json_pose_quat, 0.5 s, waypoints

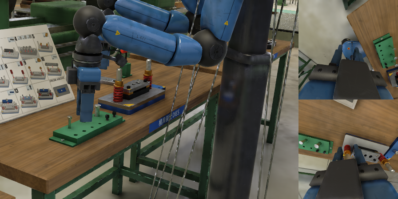R 285 -273 159, 2 -3 -100, -42 -91 2, 37. L 475 205 156, 3 0 -100, -6 -100 0, 37. Base. Camera 730 1206 529, -37 -88 -30, -93 37 7
{"right": {"position": [0.285, -0.273, 0.159], "rotation": [0.010, 0.977, -0.215, 0.012], "gripper": 0.037}, "left": {"position": [0.475, 0.205, 0.156], "rotation": [0.001, 0.999, -0.028, 0.017], "gripper": 0.037}, "base": [0.000, 0.000, 0.000]}

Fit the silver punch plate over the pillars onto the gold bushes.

{"right": {"position": [0.263, -0.466, 0.125], "rotation": [-0.009, 0.947, -0.318, -0.040], "gripper": 0.074}}
